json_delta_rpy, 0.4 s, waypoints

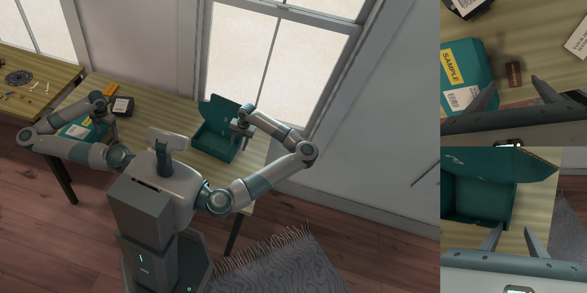R 530 -157 923, -1 1 -100, 0 -100 -1, 60. L 285 512 882, 0 0 -100, 3 -100 0, 100. Base. Camera -504 -365 2178, 61 18 -77, 40 -91 11

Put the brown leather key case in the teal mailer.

{"right": {"position": {"x": -0.2, "y": 0.0, "z": -0.3}}, "left": {"position": {"x": -4.8, "y": -0.4, "z": -88.4}, "grip": 0.62}}
